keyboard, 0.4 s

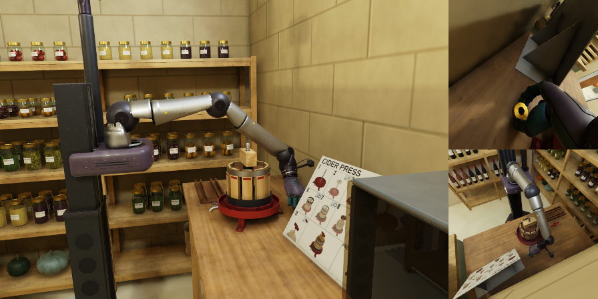R 278 500 1178, 0 100 0, 19 0 -98, 33, tips 15 23 124, 24 71 126, 6 71 125, -10 40 66, -21 39 59. Base. Camera 515, -1 20 98, 100 3 0

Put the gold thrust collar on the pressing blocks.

> r1 x17 thumb 1 5 -1 index -1 -2 -1 middle 0 -2 -1 ring 0 1 -3 little -1 0 -3
